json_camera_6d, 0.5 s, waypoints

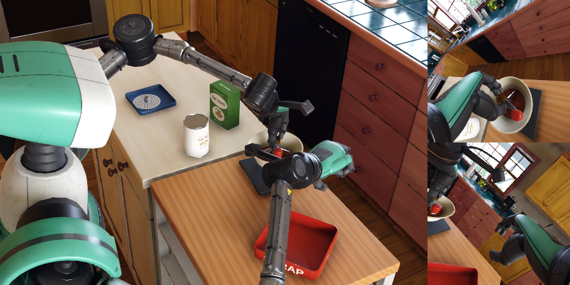R 249 69 1147, 37 52 77, 60 -77 23, 44, tips 15 17 124, 24 76 125, 6 76 125, -10 40 66, -21 39 60. L 153 -10 1343, -1 79 62, -41 56 -72, 26, tips 16 -26 124, 23 -66 125, 6 -67 124, -10 -43 56, -22 -42 51. Base. Camera 922, 0 -79 -61
{"right": {"position": [0.249, 0.069, 1.147], "rotation": [-0.712, -0.376, 0.593, 0.599, -0.766, 0.234], "gripper": 0.044, "thumb": [0.015, 0.017, 0.124], "index": [0.024, 0.076, 0.125], "middle": [0.006, 0.076, 0.125], "ring": [-0.010, 0.040, 0.066], "little": [-0.021, 0.039, 0.060]}, "left": {"position": [0.153, -0.010, 1.343], "rotation": [0.914, 0.255, -0.315, -0.406, 0.560, -0.722], "gripper": 0.026, "thumb": [0.016, -0.026, 0.124], "index": [0.023, -0.066, 0.125], "middle": [0.006, -0.067, 0.124], "ring": [-0.010, -0.043, 0.056], "little": [-0.022, -0.042, 0.051]}, "base": [0.000, 0.000, 0.000]}

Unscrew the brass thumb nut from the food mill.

{"right": {"position": [0.249, 0.069, 1.147], "rotation": [-0.712, -0.376, 0.594, 0.600, -0.765, 0.234], "gripper": 0.044, "thumb": [0.015, 0.017, 0.124], "index": [0.024, 0.076, 0.125], "middle": [0.006, 0.076, 0.125], "ring": [-0.010, 0.040, 0.066], "little": [-0.021, 0.039, 0.060]}, "left": {"position": [0.152, -0.010, 1.340], "rotation": [0.056, 0.616, -0.786, -0.998, 0.028, -0.049], "gripper": 0.028, "thumb": [0.015, -0.025, 0.125], "index": [0.023, -0.068, 0.125], "middle": [0.006, -0.068, 0.125], "ring": [-0.010, -0.041, 0.062], "little": [-0.021, -0.039, 0.057]}, "base": [0.000, 0.000, 0.000]}
